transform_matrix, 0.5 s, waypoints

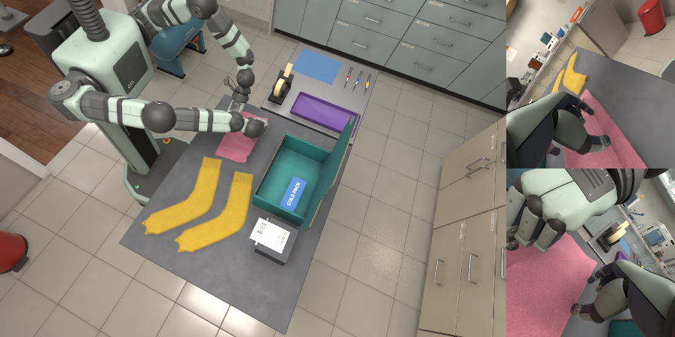R 594 54 41, -1 1 -100, 9 100 1, 28, tips 13 12 104, 12 67 105, 6 37 62, -8 34 55. L 479 62 41, 0 -1 -100, 8 100 -1, 27, tips 13 -12 104, 13 -67 105, 6 -37 62, -8 -34 56. Base. Camera 748 -533 929, -11 43 -89, 94 35 5
right matrix: -0.996 0.087 -0.009 0.594 0.087 0.996 0.008 0.054 0.009 0.007 -1.000 0.041; gripper: 0.028; thumb: 0.013 0.012 0.104; index: 0.012 0.067 0.105; middle: 0.006 0.037 0.062; ring: -0.008 0.034 0.055
left matrix: -0.997 0.081 0.000 0.479 0.081 0.997 -0.008 0.062 -0.001 -0.008 -1.000 0.041; gripper: 0.027; thumb: 0.013 -0.012 0.104; index: 0.013 -0.067 0.105; middle: 0.006 -0.037 0.062; ring: -0.008 -0.034 0.056
base: 0.000 0.000 0.000

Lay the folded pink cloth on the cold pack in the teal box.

right matrix: -0.996 0.087 -0.010 0.593 0.087 0.996 0.008 0.049 0.010 0.007 -1.000 0.010; thumb: 0.013 0.011 0.104
left matrix: -0.997 0.081 0.000 0.477 0.081 0.997 -0.009 0.057 -0.001 -0.009 -1.000 0.011; gripper: 0.028; thumb: 0.013 -0.011 0.104
